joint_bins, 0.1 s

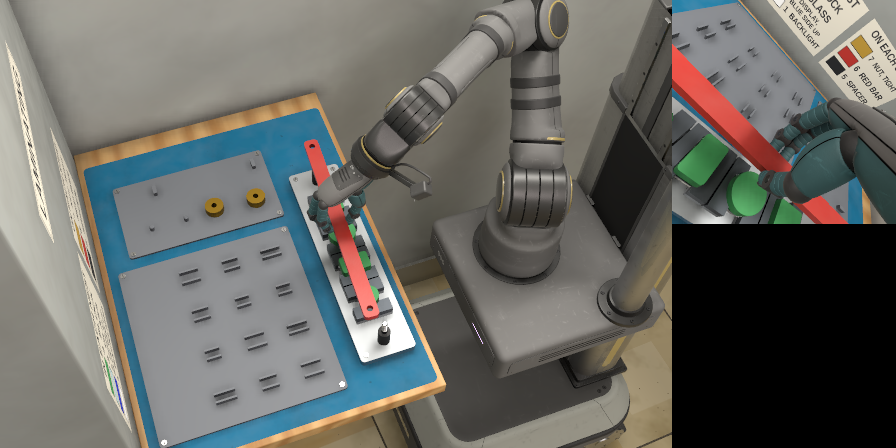R joints 113 52 138 127 -56 66 41, 378 -19 911, 1 -1 -100, 100 -5 1, 17, tips 13 23 104, 20 53 105, 6 53 105. Torso joints 338. Base. Camera 614 655 1980, -18 -52 -83, -94 33 0

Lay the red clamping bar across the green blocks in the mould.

128 129 127 132 127 126 129 6 128 128 128 128 128 128 128 128 128 128 128 128 128
